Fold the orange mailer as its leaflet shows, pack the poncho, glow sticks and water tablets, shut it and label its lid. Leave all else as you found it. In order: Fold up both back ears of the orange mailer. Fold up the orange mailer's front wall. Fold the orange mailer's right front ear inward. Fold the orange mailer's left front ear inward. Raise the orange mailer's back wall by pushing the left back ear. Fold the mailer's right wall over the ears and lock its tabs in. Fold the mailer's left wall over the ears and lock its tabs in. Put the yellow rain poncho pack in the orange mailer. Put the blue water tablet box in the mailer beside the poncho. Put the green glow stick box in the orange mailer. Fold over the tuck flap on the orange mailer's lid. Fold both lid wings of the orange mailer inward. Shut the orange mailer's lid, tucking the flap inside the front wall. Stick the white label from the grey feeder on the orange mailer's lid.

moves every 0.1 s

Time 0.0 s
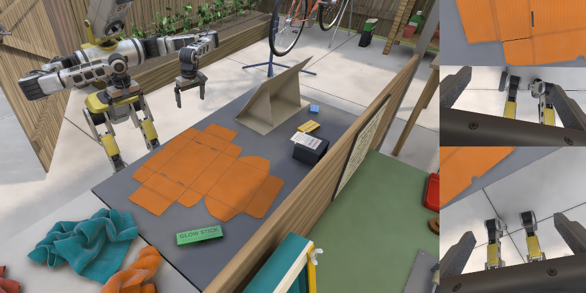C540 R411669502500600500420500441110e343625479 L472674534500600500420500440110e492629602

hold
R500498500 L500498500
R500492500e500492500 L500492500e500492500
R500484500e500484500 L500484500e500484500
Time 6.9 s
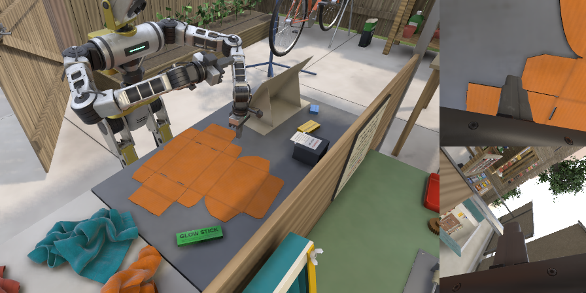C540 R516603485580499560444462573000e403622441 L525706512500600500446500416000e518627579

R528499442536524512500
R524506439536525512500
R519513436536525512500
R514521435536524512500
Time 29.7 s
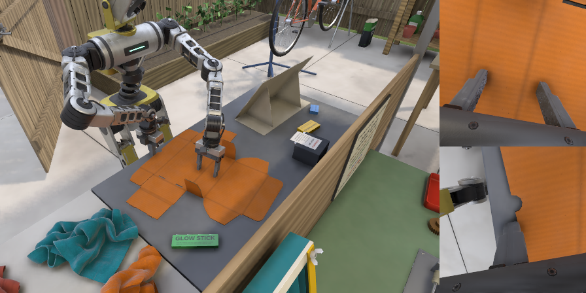C540 R430715492498600501585502447000e395625439 L491714463487597479415500553070e495640542

R513479492e501483499
R515477491
R522476487
R528475483
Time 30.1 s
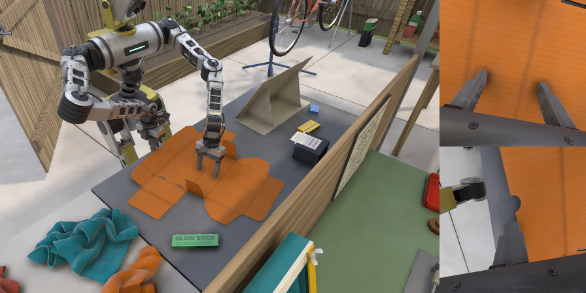C540 R433705490497600501585503448000e395619438 L491714462487597479415500553069e495639542

R535479480
R539488477498501496500
R540500476497501494500
R534508478496500493500
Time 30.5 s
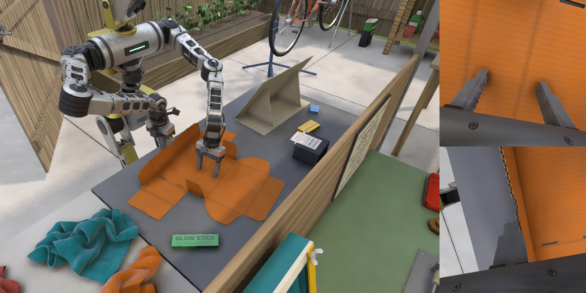C540 R447699482501600499585499447000e397614438 L491714462487597479415500553069e495639542

R529513481495500492500e509505504
R525520484495501492500e511508505
R521525486495501492500
R516526489496500493500
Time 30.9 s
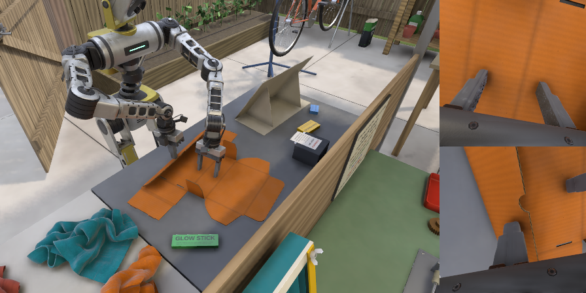C540 R457705475513599492584485448000e400618440 L491714462487597479415500553069e495639542

R509520493498500496500
R505514495
R496497501502500504500
R487478506505500508500
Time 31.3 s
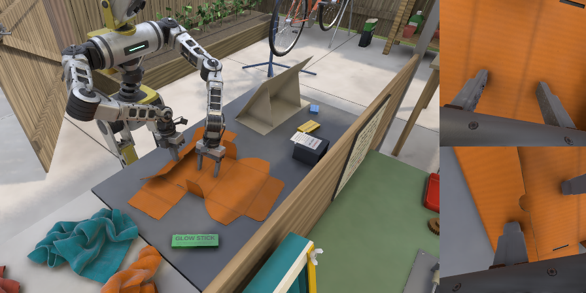C540 R458706475515599491584483448000e400618440 L491714462487597479415500553069e495639542

R478468512506500510500
R473466516506501509500
R467474520504501507500e488483496
R464484519502500504500e485488495
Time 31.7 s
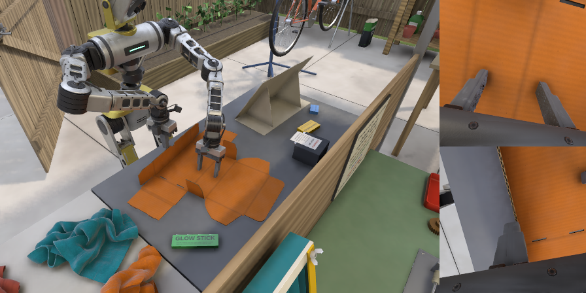C540 R446693482502600499585497447000e396611438 L491714462487597479415500553069e495639542

R463496504e477496494
R465506487500500499500e463502491 L497515502
R467512476499500498500e455504491
R468514470499500498500e450504494
